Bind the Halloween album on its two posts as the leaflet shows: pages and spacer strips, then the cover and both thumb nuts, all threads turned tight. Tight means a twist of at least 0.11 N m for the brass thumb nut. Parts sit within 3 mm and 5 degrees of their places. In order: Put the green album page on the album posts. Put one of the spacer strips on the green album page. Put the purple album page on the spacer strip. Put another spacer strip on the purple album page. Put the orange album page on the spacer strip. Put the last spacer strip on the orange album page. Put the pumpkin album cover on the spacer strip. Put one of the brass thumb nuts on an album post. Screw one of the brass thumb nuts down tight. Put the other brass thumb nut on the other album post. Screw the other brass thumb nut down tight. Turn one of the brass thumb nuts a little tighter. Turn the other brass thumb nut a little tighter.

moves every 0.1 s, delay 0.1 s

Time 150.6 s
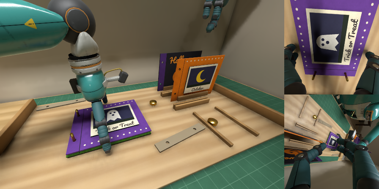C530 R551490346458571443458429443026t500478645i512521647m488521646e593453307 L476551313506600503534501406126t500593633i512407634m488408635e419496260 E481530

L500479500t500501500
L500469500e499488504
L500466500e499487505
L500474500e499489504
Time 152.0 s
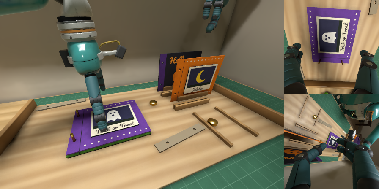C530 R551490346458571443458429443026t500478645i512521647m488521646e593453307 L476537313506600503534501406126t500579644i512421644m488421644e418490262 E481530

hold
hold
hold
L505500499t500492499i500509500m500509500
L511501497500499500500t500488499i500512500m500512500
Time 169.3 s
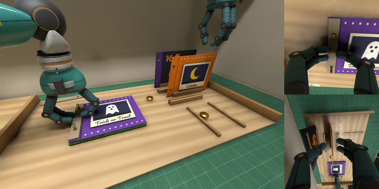C530 R559507359500600500531500405026t500478645i512521647m488521646e603453299 L454555314498600501594501533016t500519629i512485631m488485631e408499256 E481530

Lt500504500i500496500m500496500
Lt500508500i500490500m500490500
Lt500506500
Lt500503500
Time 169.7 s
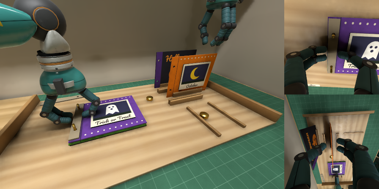C530 R560507359500600500531500405026t500478645i512521647m488521646e603453299 L454555314498600501594501533031t500526629i512478631m488478631e408499256 E481530

hold
hold
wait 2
R500501500 L500499500
R499510500 L500494500
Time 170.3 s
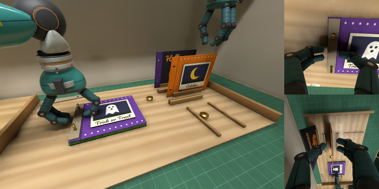C530 R560507359500600500531500405026t500478645i512521647m488521646e603453299 L454555314498600501594501533034t500526629i512475631m488475631e408499256 E481530

R499520500 L500487500e500497501
R499522500 L500480500e499494502
R500520500 L501475500501503499500e497490502
R500519500 L503471498504515497500e490488499
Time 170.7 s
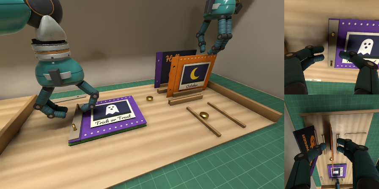C530 R559516359500600500531500405026t500478645i512521647m488521646e603456300 L455547314499600502595501531034t500526629i512475631m488475631e407496257 E481530

R500517500 L504469497508527496500e484488494
R500510500 L506472496511534496500
L507471496513538496500
L508473495514539497500
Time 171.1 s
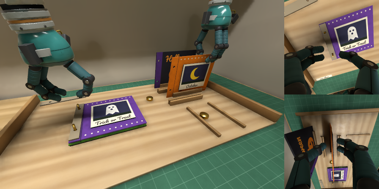C530 R559521359500600500531500405026t500478645i512521647m488521646e603458300 L457533313509598516598494482034t500526629i512475631m488475631e399491253 E481530

L507474496516539499500
L507474496517538501500
L507474495518537502500
L508474496519536504500
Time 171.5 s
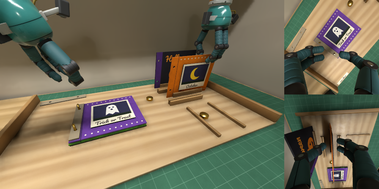C530 R559521359500600500531500405026t500478645i512521647m488521646e603458300 L461521311522592532572507431034t500526629i512475631m488475631e392486248 E481530

L508474496520535505500
L507474496521534507500
L507475496523533508500e488495487
L508474496524533509500e489496487
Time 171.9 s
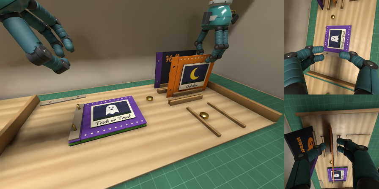C530 R559521359500600500531500405026t500478645i512521647m488521646e604458300 L465510310533582547527539412034t500526629i512475631m488475631e386483242 E481530

L507474496525532511500
R500500500 L507474496526529512500
L507476496526527513500
L506479497523523512500
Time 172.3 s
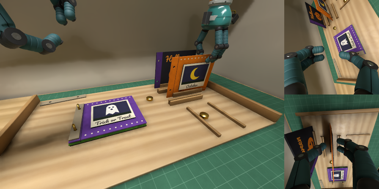C530 R559521359500600500531500405026t500478645i512521647m488521646e604458300 L468498308543568559480571433034t500526630i512475631m488475631e381479237 E481530

L505483498518517510500
L503491499510509505500
hold
hold
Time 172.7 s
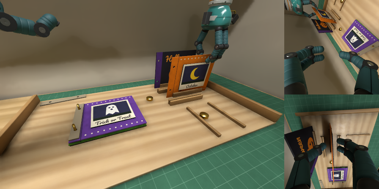C530 R559521359500600500531500405026t500478645i512521647m488521646e604458300 L470493308547562563463579451034t500526630i512475631m488475631e380478235 E481530

L500500500500500500500
Lt500501500
Lt500510506i500490506m500490506
Lt500534511i500465512m500465512
Lt500559504i500439505m500439505
Lt500562491i500437492m500437492
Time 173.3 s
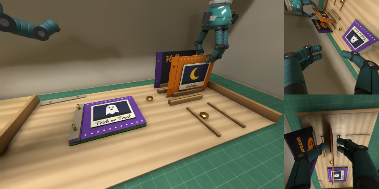C530 R559521359500600500531500405026t500478645i512521647m488521646e604458300 L470493308547562563463579451076t500547639i512453642m488454641e380478235 E481530

Lt500543485i500459487m500459487
Lt500520489i500481490m500481490
Lt500507494i500492494m500492494
hold
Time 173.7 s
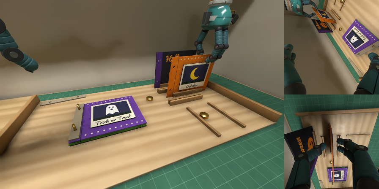C530 R559521359500600500531500405026t500478645i512521647m488521646e604458300 L470493308547562563463579451126t500600627i512401631m488401631e380478235 E481530

Rt500503500i500496500m500496500 Lm500497498
Rt500504500i500495500
Rm500496500
Rt500504500i500495500m500496500
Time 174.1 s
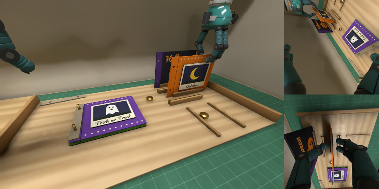C530 R559521359500600500531500405020t500481645i512517647m488518646e604458300 L470493308547562563463579451126t500601626i512400630m488398629e380478235 E481530

Rt500504500i500495500m500496500
Ri500495500m500496500
Rt500504500i500495500m500496500
Ri500495500m500496500
